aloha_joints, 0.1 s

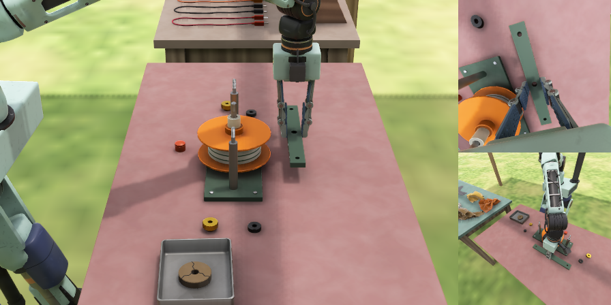R joints -18 64 23 62 -25 58 -51, 594 319 61, 1 0 -100, 100 6 1, 30. Torso joints 395. Base. Camera 570 -1074 805, -7 86 -50, 100 8 -1
[-0.315, 1.123, 0.409, 1.074, -0.443, 1.013, -0.888, 0.22, 0.395, 0.000, 0.000, 0.000]

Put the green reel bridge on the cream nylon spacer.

[-0.300, 1.022, 0.427, 1.121, -0.419, 1.072, -0.891, 0.00, 0.395, 0.000, 0.000, 0.000]
